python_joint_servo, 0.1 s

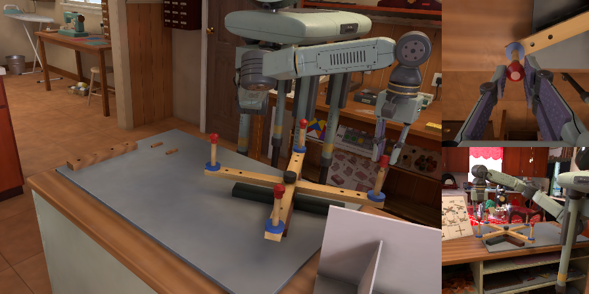R joints -35 118 -85 71 -65 104 106, 372 547 201, 1 0 -100, 9 -100 0, 23. Torso joints 617. Base. Camera 1207 828 556, -64 -65 -41, -72 69 4
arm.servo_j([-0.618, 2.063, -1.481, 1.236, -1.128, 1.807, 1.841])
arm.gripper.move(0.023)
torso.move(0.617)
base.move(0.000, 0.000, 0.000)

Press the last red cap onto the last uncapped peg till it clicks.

arm.servo_j([-0.607, 2.047, -1.488, 1.268, -1.135, 1.782, 1.854])
arm.gripper.move(0.000)
